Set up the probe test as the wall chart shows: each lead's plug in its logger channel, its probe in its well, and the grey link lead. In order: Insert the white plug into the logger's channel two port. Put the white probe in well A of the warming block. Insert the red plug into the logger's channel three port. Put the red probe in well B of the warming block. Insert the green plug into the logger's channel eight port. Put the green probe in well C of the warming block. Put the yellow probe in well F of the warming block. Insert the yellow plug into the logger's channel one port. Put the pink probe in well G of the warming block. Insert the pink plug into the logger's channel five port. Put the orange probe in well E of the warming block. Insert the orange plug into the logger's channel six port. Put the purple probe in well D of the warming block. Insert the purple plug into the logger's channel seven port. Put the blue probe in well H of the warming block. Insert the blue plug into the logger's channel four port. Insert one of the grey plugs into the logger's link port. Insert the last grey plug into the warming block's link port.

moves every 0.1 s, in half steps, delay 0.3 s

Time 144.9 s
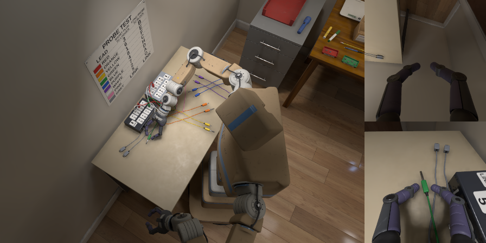C564 R451845395451560436421500561024t500480646i500520647e519777477 L461807279434573515479501402020t500518646i500482647e530746220

Rt500505500i500495500
Rt500505500i500495500
Rt500505500i500494500
Rt500506500i500494500
Rt500506500i500493500
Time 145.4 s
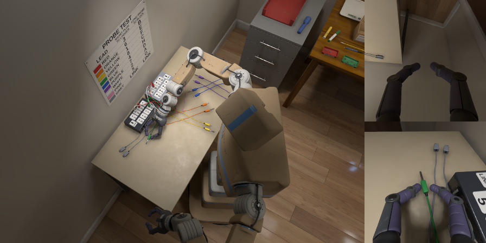C564 R451845395451559437421500561017t500484646i500517647e519777477 L461807279434573515479501402020t500518646i500482647e530746220

Rt500505498i500491497
Rt500515493i500476489
Rt500524487i500463479
Rt500526485i500460476
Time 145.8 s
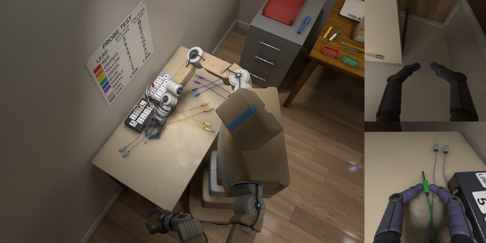C564 R451845395450559437421500562009t500489647i500515648e519777477 L461807279434573515479501402020t500518646i500482647e530746220

Ri500461476
hold
hold
R506484503
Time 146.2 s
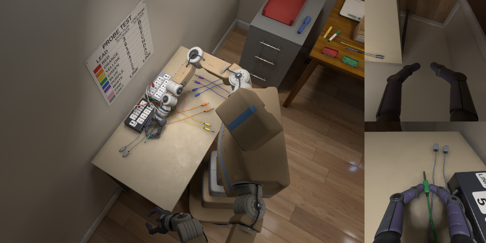C564 R450845395450559437421500562005t500491646i500513647e519777477 L461807279434573515479501402020t500518646i500482647e530746220

R509462507500500502500
R520430521511494507500t500523487i500464479
R535412539525488513500t500517492i500472486e523428537
R548408554542478521500t500513494i500477490
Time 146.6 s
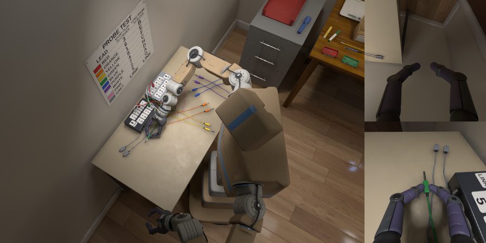C564 R451843395451559437421500561005t500491646i500513647e519776477 L461807279434573515479501402020t500518646i500482647e530746220

R556416568557470527500t500516492i500474487
R554422579567464531500t500519490i500470484
R545430586569462527500t500521489i500467482
R534436595571460525500t500523487i500464479
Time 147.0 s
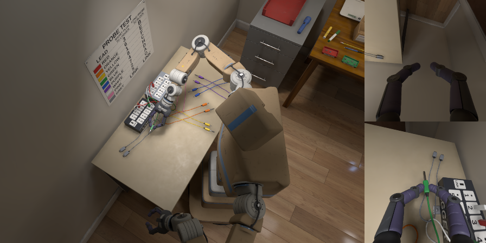C564 R459827404449566445416478550006t500491646i500514647e525764484 L461807279434573515479501402020t500518646i500482647e530746220

R526444600570460521500t500525485i500461476
R517450607570460517500
R506454610571462515500
R496460610569462511500e516468502
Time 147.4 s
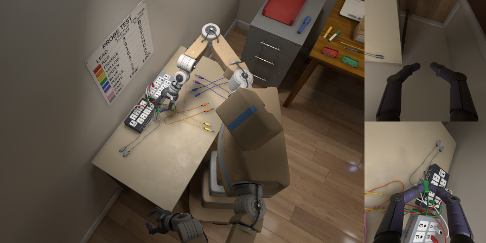C564 R467813423447578466416446507005t500491646i500513647e534751490 L461807279434573515479501402020t500518646i500482647e530746220

R488466611570462507500
R482474609566464504500
R479482604562466502500
R475494600561468498500e495488495
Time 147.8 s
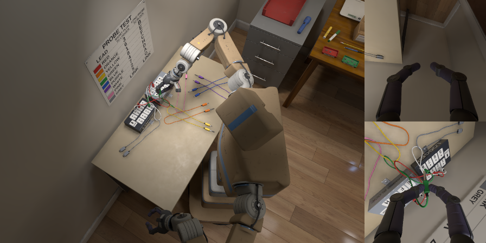C564 R468805446445583490427447457005t500491646i500513647e541745492 L461807279434573515479501402020t500518646i500482647e530746220

R474510593559470495500e491490495
R482532566541480497500
R491554537522490499500
R498556516510496499500
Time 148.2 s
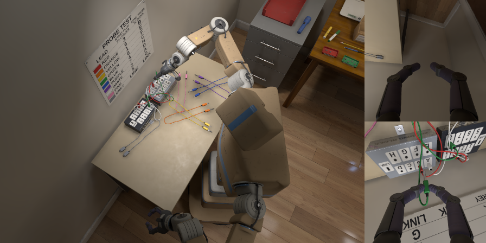C564 R463803468445582513443473423005t500491646i500513647e542743492 L461807279434573515479501402020t500518646i500482647e530746220

R501544506
R502530500
R504518501t500520489i500468482
R502508498t500514493i500477489
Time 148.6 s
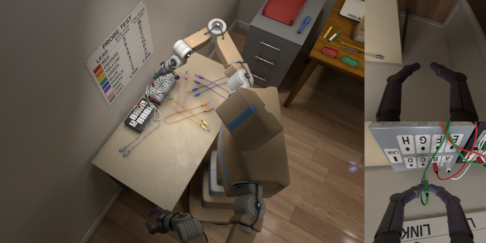C564 R461813475445581521449487415005t500491646i500513647e541746493 L461807279434573515479501402020t500518646i500482647e530746220

R502502498500500502500t500512495i500479491
hold
hold
hold
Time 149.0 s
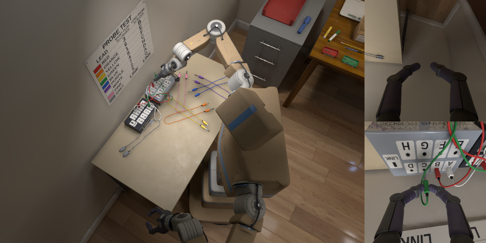C564 R461817475445581521448487415006t500491646i500513647e541748493 L461807279434573515479501402020t500518646i500482647e530746220

R500502502504500502500
R498506502506500503500
R500506502504500502500
R502504500
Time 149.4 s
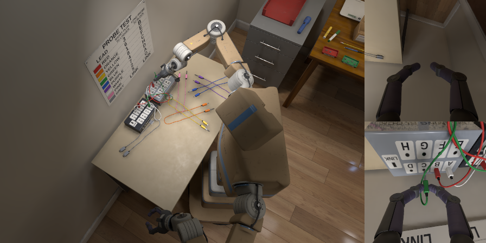C564 R461817475444580521449486415006t500490646i500513647e541748493 L461807279434573515479501402020t500518646i500482647e530746220

R502504500
R502504500
R502508500
R502512498
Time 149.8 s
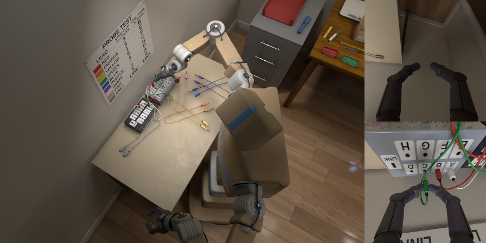C564 R460819476443579523449488415006t500490646i500513647e540749493 L461807279434573515479501402020t500518646i500482647e530746220

R502508498
R502502500
hold
hold
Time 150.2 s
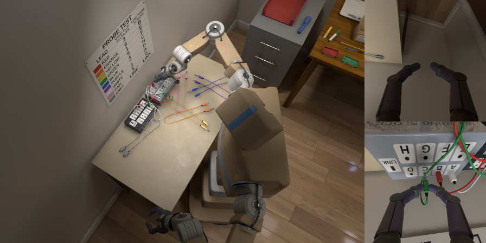C564 R460821476443579523449488415006t500490646i500513647e540750493 L461807279434573515479501402020t500518646i500482647e530746220

hold
R502502498
R502506498
R502510500
R502512500t500516492i500476488
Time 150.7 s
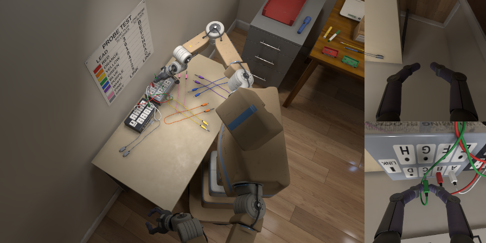C564 R460822476443579523449487415006t500490646i500513647e540750493 L461807279434573515479501402020t500518646i500482647e530746220

R502514500t500518491i500472486
R502512500t500520489i500469483
R504512501t500522488i500466481
R504514501t500524486i500463477
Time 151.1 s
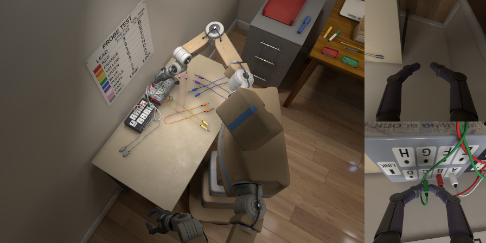C564 R460824476443579523449487415006t500490646i500513647e540751493 L461807279434573515479501402020t500518646i500482647e530746220

R504516501t500525486i500461476
R502516500
R504514501
R504514501
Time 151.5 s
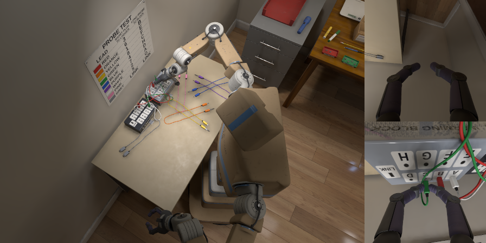C564 R460826476443579523449487415005t500491646i500513647e540752493 L461807279434573515479501402020t500518646i500482647e530746220

R502512500
hold
hold
R504506502t500522487i500465479
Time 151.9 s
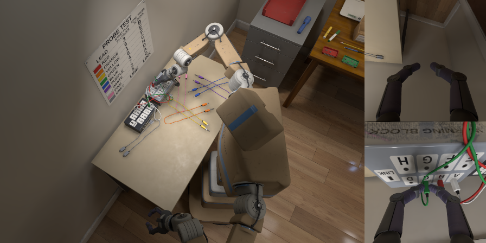C564 R460827475442578523449487415005t500491646i500513647e540753493 L461807279434573515479501402020t500518646i500482647e530746220

R504500502t500510494i500479490
Rt500495499i500498497
R502500500t500490501i500505500
Rt500490501i500506500
R504496499t500492501
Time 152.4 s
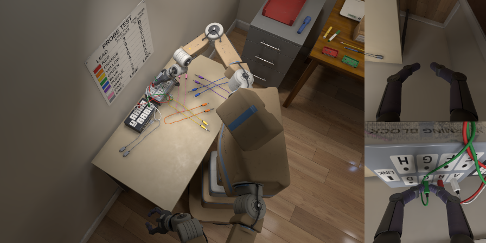C564 R460827475442579523449487415006t500490645i500513647e540753493 L461807279434573515479501402020t500518646i500482647e530746220

R513484494500500502500i500504500
R528470487i500503500
R553448481t500500501i500501500
R570432475t500502500i500499500
